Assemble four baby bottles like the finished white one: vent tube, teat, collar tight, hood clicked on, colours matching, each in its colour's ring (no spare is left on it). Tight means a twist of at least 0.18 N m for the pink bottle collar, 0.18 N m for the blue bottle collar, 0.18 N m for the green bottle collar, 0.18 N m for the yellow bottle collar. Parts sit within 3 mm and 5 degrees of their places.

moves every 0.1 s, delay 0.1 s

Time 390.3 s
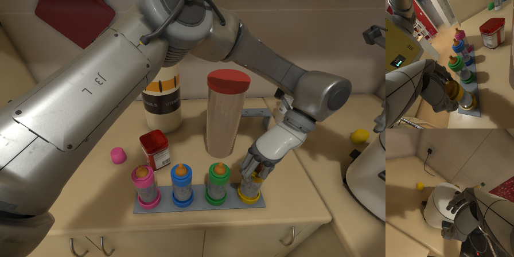C543 R606566325500600500599500510049t513518634i526584635m507584635r489544571e633496256 L541603322500600500584500555051t513484635i526417635m507417636r489457571e489518325 E510542

Lt502479496i499508499m500508497r500500497
L498503499500502500500t503466491i498515497m499513495
L498506499500506500500t503465491i498517497m499516495r500500497
L498507499500512500500t503465490i498519496m499518495r500500497
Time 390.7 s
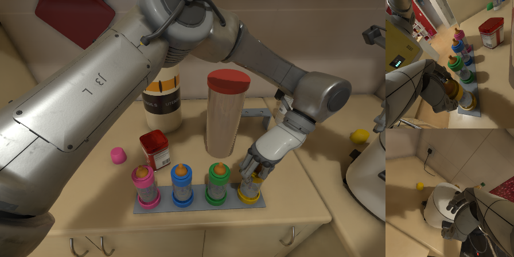C543 R606566325500600500599500510049t513518634i526584635m507584635r489544571e633496257 L541604322500600500586500551048t513482634i526418635m506418635r489457568e490518325 E510542

L498508499500518500500t503465491r500500497
L498508499500527500500t503465491m500517496r500500497e513497490
L499508500501536500500t503465491i498517497r500499497e514492487
L499508500501545500500t503464491r500499497e512489487
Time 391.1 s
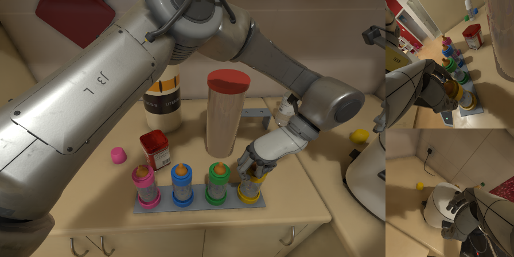C543 R606566325500600500599500510049t513518634i526584635m507584635r489544571e633496257 L541604323500600500599500515047t513482634i526418635m506419635r489456564e493514322 E510542

L499508500500552500500t503465491r500499497e508486488
L499508500500555500500t503465491e503483489
L499508500500556500500t503465491r500499498
L499508500500555500500t503465491
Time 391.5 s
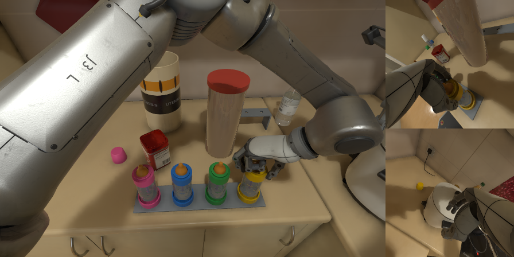C542 R606566325500600500599500510049t513518634i526584635m507584635r489544571e633496258 L541604323500600500579500439047t513482634i526418635m506419635r489455561e493505318 E510542

L499508499501555500500t503464491r500498499
L499508499501555500500t503465491
L499508499500556500500t503464491e475488507
L499508500500556500500t503465491e469491510
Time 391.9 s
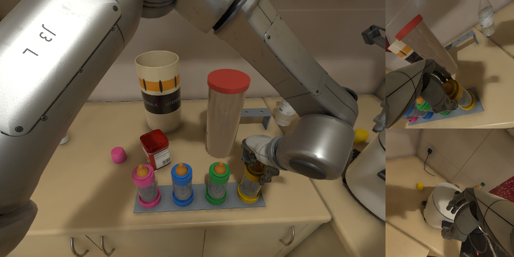C542 R606566326500600500599500510049t513518634i526584635m507584635r489544571e633497258 L541604323500600500508500400047t513482634i526418635m506419635r489453560e483496319 E510542

L499508499500555500500t503465491e464497515
L499508499500555500500t503464491e460502517
L499508499500554500500t503464491e460504516
L498508499499548500500t503464491e468504512
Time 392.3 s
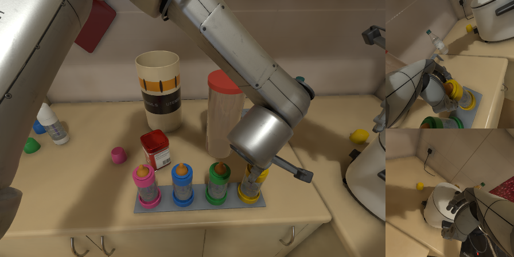C542 R607566325500600500599500510049t513518634i526584635m507584635r489544571e634497257 L542604323499600501432500427047t513482634i526419635m506419635r489453560e466493323 E510542

L498508499499541500500t503464491e482500505
L499508498499532499500t503464491e496496498
L499508498499522499500t503464491
L498508499500511500500t503464491
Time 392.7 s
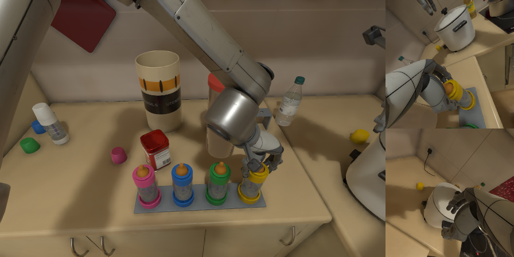C543 R607566325500600500599500510049t513518634i526584635m507584635r489544571e634497257 L542604323500600500406500467047t513482634i526419635m506419635r489453560e463489320 E510542

L498508500500504500500t503464491
Lt503464491
Lt503464491
L499507499t502473494i499513498m500513497
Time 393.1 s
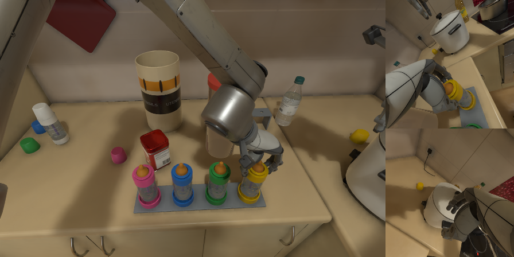C542 R607566325500600500599500510049t513518634i526584635m507584635r489544571e633497257 L542604323500600501405500470047t513482634i526418635m506419635r489453560e463488320 E510542

L499503499t501491499i500504499m500504499
L499499499t500501500i500499500m500500501
L499498499m500499500
L498499499500498500500i500499500
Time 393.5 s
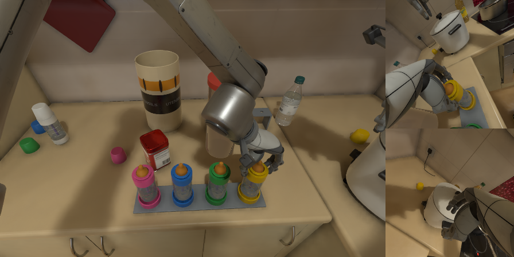C543 R607566325500600500599500510049t513518634i526584635m507584635r489544571e633496256 L541604323500600500404500470051t513485634i526417635m506417635r489453560e464486317 E510542

L498499498500488500500t500499500i500499500m500499499
L498500498500475500500t500502500i500497500m500497500
L498499500500462500500t499506500i499493500m500493500r500501503e507514509
L499499500501453500500i500493500m500491500r500503506
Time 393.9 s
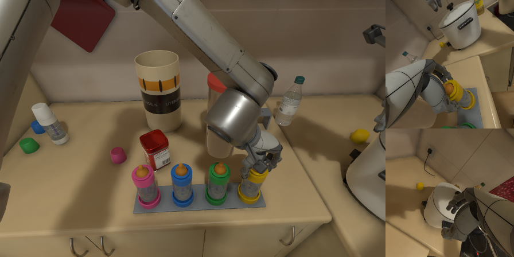C543 R607566325500600500599500510049t513518634i526584635m507584635r489544571e634496256 L541604322500600499421499439057t512487634i526413635m506414635r489453561e462492322 E510542

L501499498501450500500m500495500r500503507e539502490
L500499498501450500500t500501500r500502507
L499499499501449501500t500499500
L498500499501449501500r500500503e542508486
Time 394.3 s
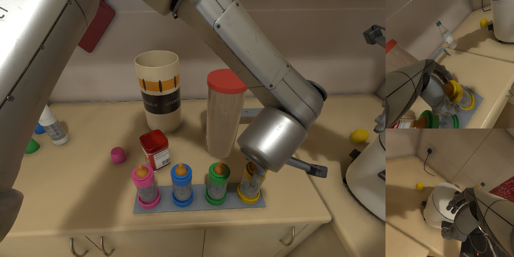C543 R606566325500600500600500510049t513518634i526584635m507584635r489544571e633496257 L541604323501600499486499401065t512490634i526409635m506409635r489457569e477493318 E510542

L498500499501450501500
L498500499501450501500r500500501
L498500498500449501500
L499500498500449501500
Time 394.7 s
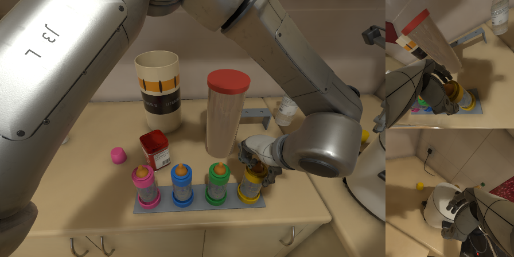C543 R606566325500600500599500510049t513518634i526584635m507584635r489544571e633496257 L541604323501600500559500419064t512489634i526409635m506409635r489457571e490500315 E510542

L499500499500449501500
L498500499499450500500
L498500498499450500500
L499500498500449500500
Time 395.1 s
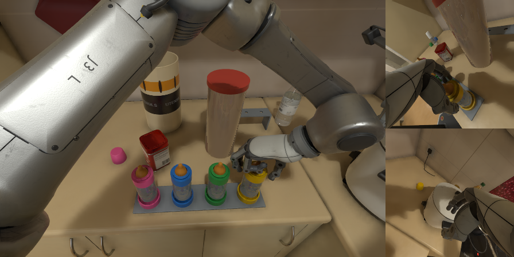C543 R606566325500600500599500510049t513518634i526584635m507584635r489544571e633496257 L540604322500600500598500483064t512489634i526409635m506409635r489457571e494510318 E510542

L499500499500449500500
L499500499500451500500t500498500i500502500m501501500
L499500499500459500500t501495500i500506500m501505500
L499500499499468499500
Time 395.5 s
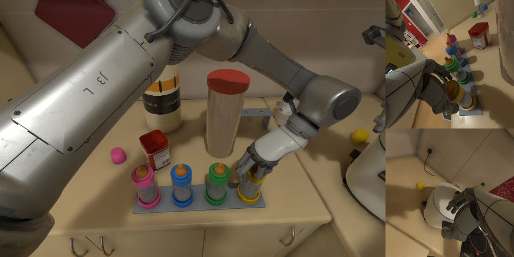C543 R606566325500600500599500510049t513518634i526584635m507584635r489544571e633496256 L541604322499600501586500551061t512488634i526411635m507410635r489457571e490517324 E510542

L499499499499482499500t501496500i500505500m500505500
Lt501496500i500505500m500504500
Li500505500m500505500
Lt500501500i500501500m500504500
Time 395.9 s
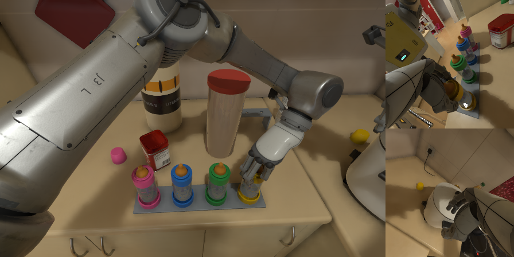C543 R606566325500600500599500510049t513518634i526584635m507584635r489544571e633496256 L541604322500600500577500564052t513484634i526417635m507416635r489457571e487519327 E510542

Li499499500m500501500
Lt501487498i499505499m500504499r500500499
L498502499500502500500t502473495i499512498m499510497r500500497
L498505499500506500500t503464491i499517497m499515496
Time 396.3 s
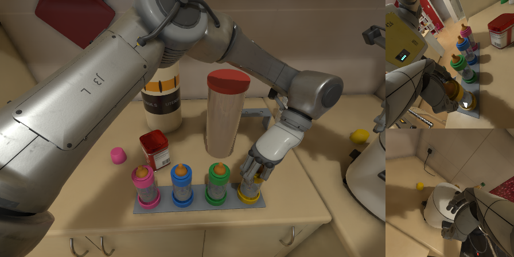C543 R606566325500600500599500510049t513518634i526584635m507584635r489544571e633496256 L541604322500600500578500563049t513483634i526417635m507418635r489457570e488519326 E510542

L499507499501511500500t503466492r500500497
L499508499501516500500t503465491i498518497m500516496r500500497
L498507500500524500500t503466491m500515496r500500497e515498490
L498507500500533500500t503465491i498517497r500500497
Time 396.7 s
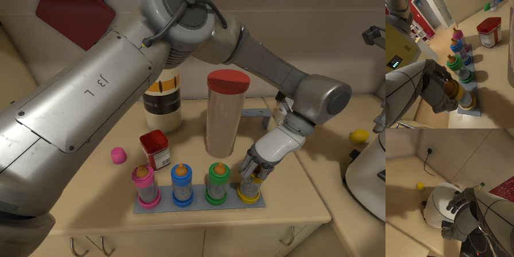C542 R606566325500600500599500510049t513518634i526584635m507584635r489544571e633496257 L541605323500600500591500542047t513482634i526418635m507419634r489456566e491517324 E510542

L498507500500542500500t503465491r500499497
L498507500500548500500t503465491r500499497
L499507500501550500500t503465491r500499497
L499507500501551500500t503465491r500499498
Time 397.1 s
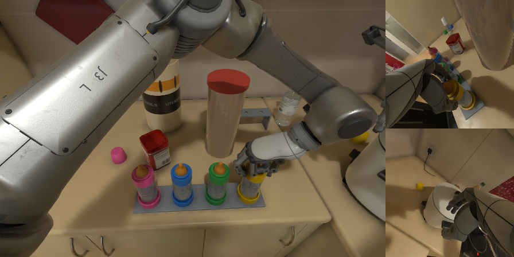C542 R606566325500600500599500510049t513518634i526584635m507584635r489544571e633496257 L541605323500600500597500475047t513482634i526418635m507419634r489455562e494510319 E510542

L499507500500551500500t503465491e498483492
L499507500500551500500t503465491r500498499e493482494
L499507500500551500500t503465491e488484498
L499507500500551500500t503465491e483486502
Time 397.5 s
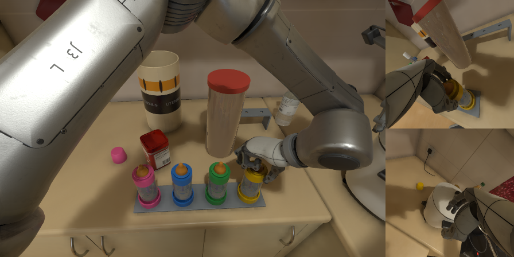C542 R606566325500600500599500510049t513518634i526584635m507584635r489544571e633496258 L541605323500600500552500415047t513482634i526418635m507419634r489453560e490500317 E510542

L500507500500551500500t503465491
L500507499500551500500t503465491
L499507499500550500500t503465491
L499506498499551500500t503465491e464498515
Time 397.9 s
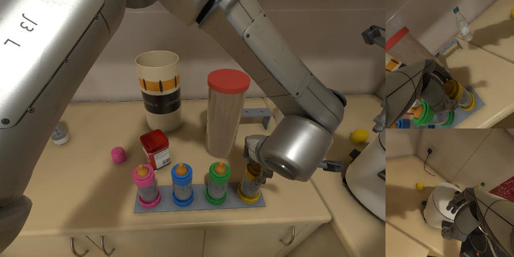C542 R607566325500600500599500510049t513518634i526584635m507584635r489544571e633497257 L542605323500600501478501402047t513482634i525418635m507419634r489453560e477495320 E510542

L499506498499551500500t503465491e461501516
L498507498499550500500t503465491e463504514
L498506498500545500500t503465491e471502510
L498507498499538500500t503465491e485498503
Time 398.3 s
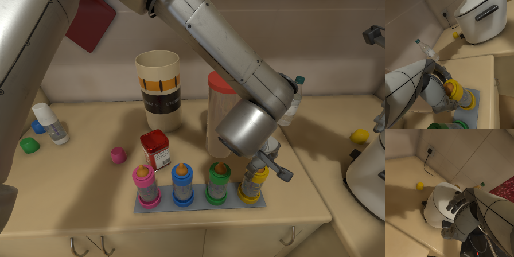C543 R607566325500600500599500510049t513518634i526584635m507584635r489544571e634497257 L542605323499600501419500442047t513482634i526418635m507419634r489453560e463493323 E510542

L498507498499529500500t503465491e499495497
L498506498499520499500t503465491e508493493
L498506499499511499500t503465491e508497496
Lt503465491e504503501
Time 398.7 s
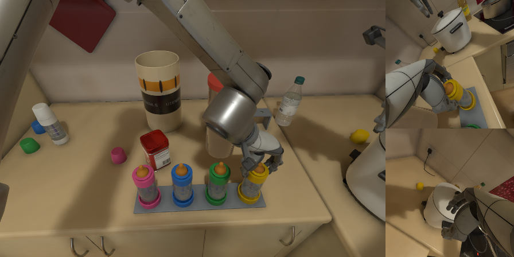C543 R607566325500600500600500510049t513518634i526584635m507584635r489544571e633497257 L542605323500600501405501470047t513482634i525418635m507419634r489453560e463488320 E510542

Lt503465491
Lt503465491
L498506498t502473494i499513498m500512497
L498503498t501491499i500504500m500504500
L498500498t500501500i500499500m500500501
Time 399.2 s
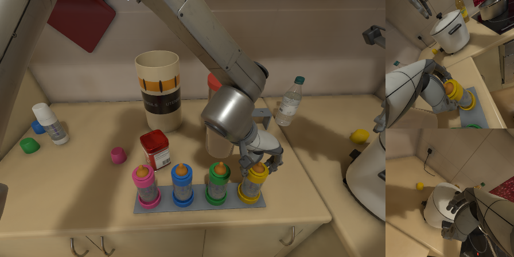C543 R607566325500600500599500510049t513518634i526584635m507584635r489544571e633497257 L542605323500600500405501470048t513482634i526418635m507418634r489453560e464487319 E510542

L499500498m500499500
L498499498500498500500
L498493498500488500500t500500499i500499500m500499499
L498487499500475500500t500502500i500497500m500497500e491504506
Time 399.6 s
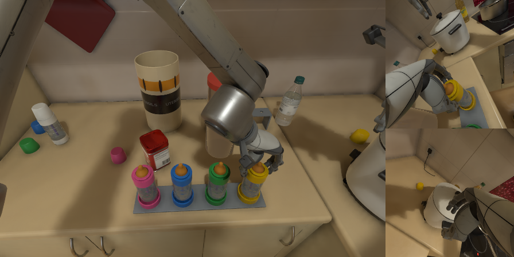C543 R606566325500600500599500510049t513518634i526584635m507584635r489544571e633496257 L541604322500600500406500467052t513485634i526417635m507417635r489453560e461488320 E510542

L498486499500462500500t499506500i500493500m500493500r500501503e507499497
L499489498500454500500r500501506e525496490
L500494498501450501500t500502500i500497500r500501506e538496485
L500498499501451501500r500501506e543499483
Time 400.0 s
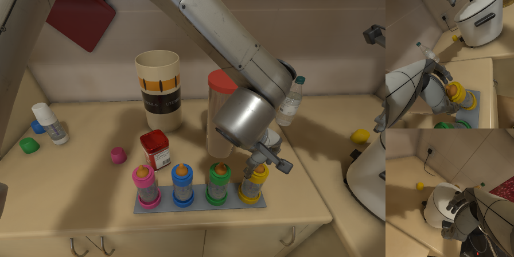C543 R607566325500600500599500510049t513518634i526584635m507584635r489544571e634497256 L541599323501600499441500419063t512490634i526410635m507410634r489454565e469487316 E510542

L499500499501458501500m500500501r500502505
L498500500501468501500t501497501i500502501m500501501r500502504
L498500500501482500500t501494501i500506501m500505501
Li500505500m500505500
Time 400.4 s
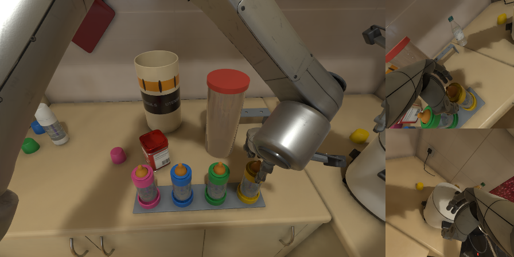C543 R606566325500600500599500510049t513518634i526584635m507584635r489544571e633496257 L541599323500600500493500400061t512488634i526411636m507410635r489456571e480487312 E510542

Lt501496500i500505500m500505500
Lt501496500i500506500m500505500
Lt501496500m500505500
Lt501496500i500506500m500505500
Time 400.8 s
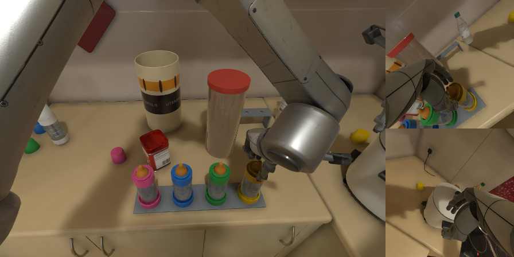C543 R606566325500600500599500510049t513518634i526584635m507584635r489544571e633496257 L541599323500600500495500400048t513482634i526419636m507417635r489457571e481487312 E510542

Lt501496500i500506500m500505500
Lt501496500i500506500m500505500
Lt501496500i500506500m500505500
Lt500500499i500502500m500505500
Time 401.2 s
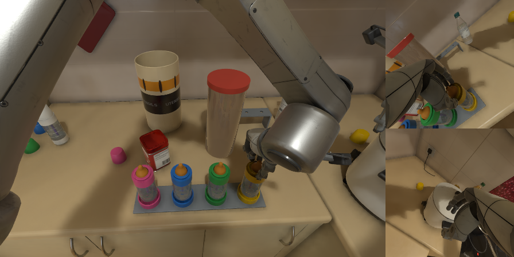C543 R606566325500600500599500510049t513518634i526584635m507584635r489544571e633496257 L541599323500600500495500400038t514478634i526425636m506423635r489457571e481487312 E510542

Lm500505500
Lt501493499i499505499m500502499
Lt501489499i499506499m500502499r500500499
L498500498t501490499r500500498
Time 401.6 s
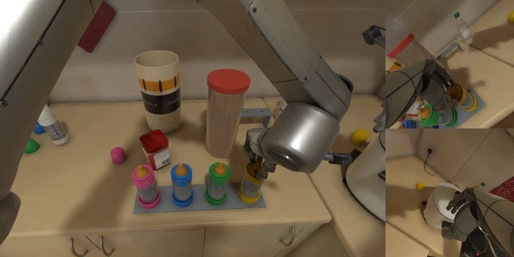C543 R606566325500600500599500510049t513518634i526584635m507584635r489544571e633496257 L541599323500600501495501400035t514478634i526427636m506426635r489457571e481487312 E510542

L498503498t500492499m500503499r500500497
L499507499t500493499i499506498
L499509499t500493499r500499498
L498511499t500493499
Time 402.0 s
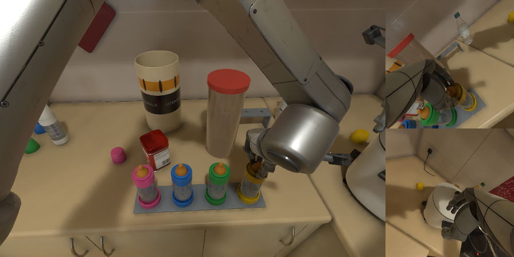C542 R606566325500600500599500510049t513518634i526584635m507584635r489544571e633496257 L541599323500600501495501400034t514477634i526427636m506426635r489457568e481488312 E510542

L498511499t501492499
Lt501492499
Lt501492499
hold
L498511498
L498513498498503501500
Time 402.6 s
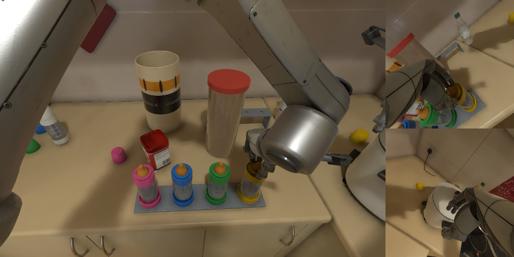C542 R607566325500600500599500510049t513518634i526584635m507584635r489544571e633497258 L542600324501600501495501400035t514478634i526427635m506427635r489456567e482488313 E510542

L498516498498507501500
L498516498499512501500
L498516498499517501500e497506507
L498516498498521501500e492506509
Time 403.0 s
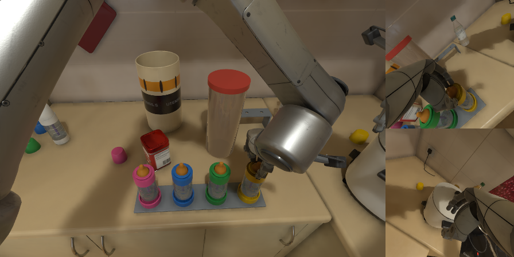C542 R607566326500600500599500510049t513518634i526584635m507584635r489544571e634497258 L542600324501600502483502402036t514479634i525427635m506427634r489456567e479487314 E510542

L498516498498523501500
L498516498498523501500
L497516497498521502500
L497516497498518502500
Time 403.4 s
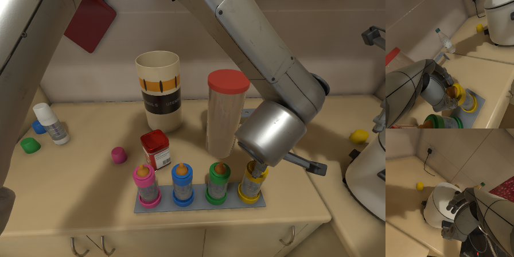C542 R607566326500600500599500510049t513518634i526584635m507584635r489544571e634497258 L542600324501600502453503412036t514479634i525426635m506427634r489456567e472487316 E510542

L497516497498514502500
L497516497498508502500
hold
hold
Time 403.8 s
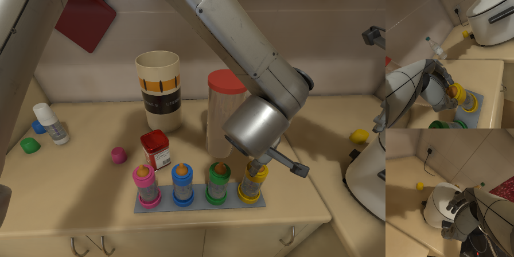C542 R607566325500600500599500510049t513518634i526584635m507584635r489544571e634497258 L542600324501600502440503420036t514479634i525426635m506427634r489456567e469487318 E510542

hold
hold
hold
hold
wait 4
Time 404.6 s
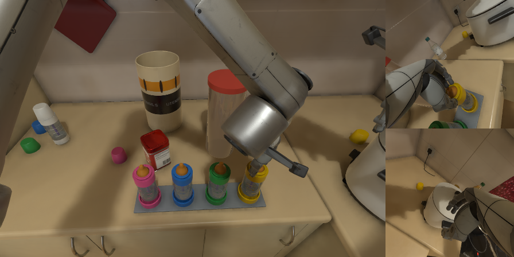C542 R607566325500600500599500510049t513518634i526584635m507584635r489544571e634497258 L542600324502600502440503420036t514479634i525426635m506427634r489456567e469487318 E510542

hold
hold
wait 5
L497516497498504502500
L497517497498508502500
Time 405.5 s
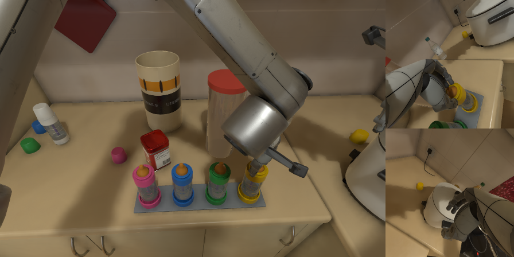C542 R607566326500600500599500510049t513518634i526584635m507584635r489544571e633497258 L542600324502600502438503421036t514479634i525426635m506427634r489456567e468487318 E510542

L497517497498513502500
L497517497498518502500
L497517497498521502500e495508507
L497517497498523503500e498506505
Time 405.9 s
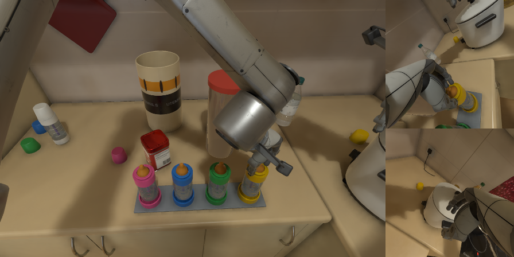C542 R607566325500600500599500510049t513518634i526584635m507584635r489544571e634497258 L543600324502600502422503437036t514479634i525426635m506427634r489456567e464487319 E510542

L497517497498523503500e501504503
L496517498498522502500e508501499
L496517497498518502500e515499495
L497517496499514503500e521499492
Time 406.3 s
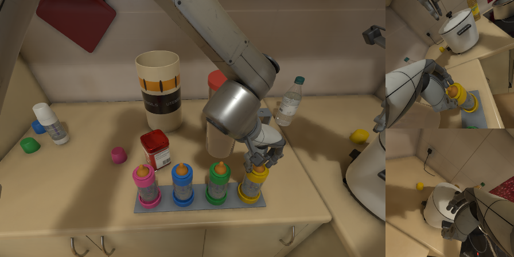C542 R607566325500600500599500510049t513518634i526584635m507584635r489544571e634497257 L543600324502600501407503463036t514479634i524426634m506428634r489456567e464483316 E510542

L497517497499509503500e519502496
Le513506502
hold
hold
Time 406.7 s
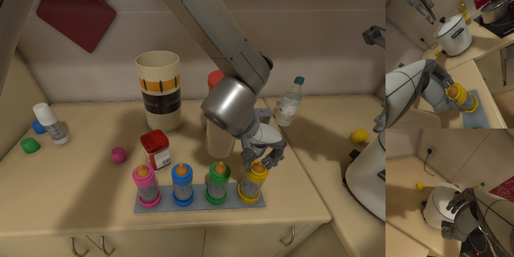C542 R607566325500600500599500510049t513518634i526584635m507584635r489544571e634497258 L543600324502600501405503469036t514479634i524426634m506428634r489456567e467481313 E510542

hold
hold
hold
hold
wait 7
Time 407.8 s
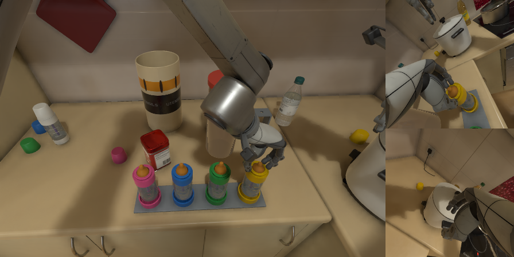C542 R607566325500600500599500510049t513518634i526584635m507584635r489544571e634497257 L543600324502600501405503470036t514479634i525427634m506428634r489456567e467481313 E510542

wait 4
L496507497t501491499i500505500
L496499497t500496500i500502500
L498498497t500501500i500500499m500501500
L499499497500498501500t500502500m500500499
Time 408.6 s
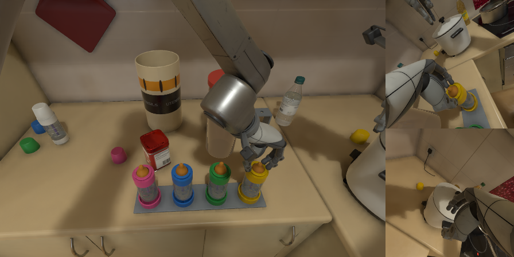C543 R607566325500600500600500510049t513518634i526584635m507584635r489544571e633496256 L542599323501600500404501470035t514478634i525427635m506428635r489456567e473476305 E510542

L498501497500488501500t500503500i500498500m500499500e477515527
L496501499500475501500m500498500e470524537
L496500501500462500500t500503500i499497500m500497500e493518520
L499499500501454500500t499506499i500493500m500491500r500500501e520508501
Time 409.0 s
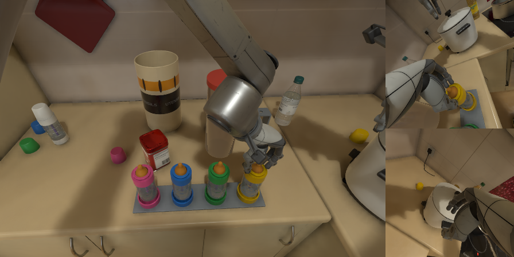C543 R606566325500600500599500510049t513518634i526584635m507584635r489544571e633496257 L541599323499600499416499446039t513481634i525425635m506426634r489456567e465483314 E510542

L502499497501450500500t499508500i500489501m500486501r500501502
L501499497501450500500t499507500i501488501m500487501r500501503e542501483
L499500498501458501500t499503501
L498500500501469501500r500500502
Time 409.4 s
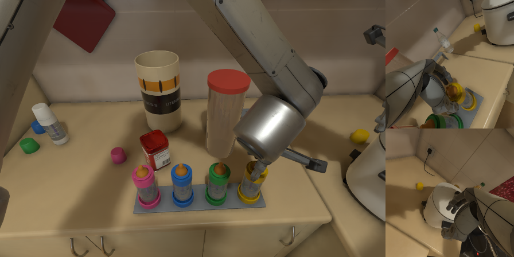C542 R607566325500600500600500510049t513518634i526584635m507584635r489544571e633496257 L541599323501600499473500404060t512489634i525413635m506412635r489457570e479484309 E510542

L497501500501483500500t500499500
L498500500501494500500i500499500
hold
Lt500499500i500502500m500502500
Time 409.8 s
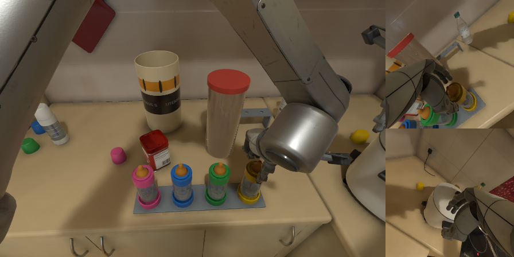C543 R606566325500600500599500510049t513518634i526584635m507584635r489544571e633496257 L541599323500600500495500400062t512488634i525410635m506411635r489457571e483484307 E510542

Lt501496500i500505500m500505500
Lt501495500
Li500505500m500505500
Lt501496500i500505500m500505500
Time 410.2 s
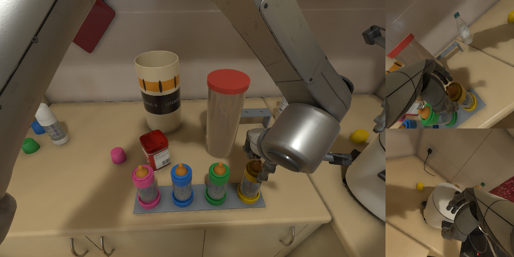C543 R606566325500600500599500510049t513518634i526584635m507584635r489544571e633496257 L541599323500600500495500400053t513485634i525415635m506415635r489457571e483484307 E510542

Lt501496500i500505500m500505500
Lt501496500i500505500m501505500
Lt501496500i500505500m501505500
Lt501496500i500505500m500505500
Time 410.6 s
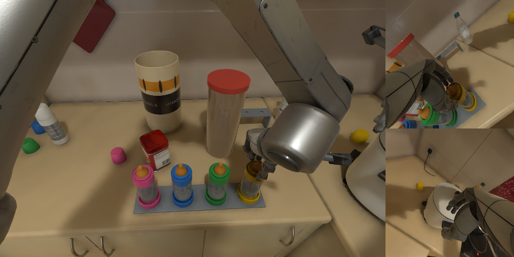C543 R606566325500600500599500510049t513518634i526584635m507584635r489544571e633496257 L541599323500600500495500400043t514480634i525421635m507421635r489457571e483484307 E510542

Lt501496500i500505500m500505500
Lt501496500i500505500m500505500
Lt500495499i500502499m500502499
Lt500492499i500502499m500502499r500500499
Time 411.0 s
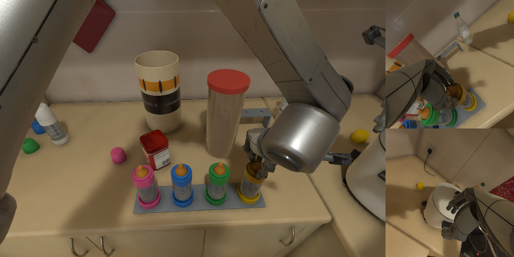C543 R606566325500600500599500510049t513518634i526584635m507584635r489544571e633496257 L541599323500600500495500400036t514478634i526426636m507426635r489457571e483484307 E510542

L499504499t501491498i500503499m500503499r500500498
L499507499t500493499i500504500m500504499r500500497
L498508499t500493499i499504500
L498510499499500500500t500493499
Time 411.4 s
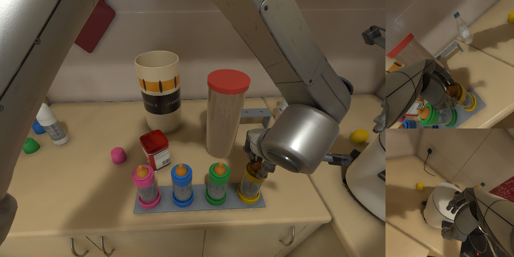C542 R606566325500600500599500510049t513518634i526584635m507584635r489544571e633497257 L541600323500600501495501400034t514476634i526426635m507426635r489456569e484485308 E510542

L499511499t500493499
Lt500493499
L498510498
hold
L498511498
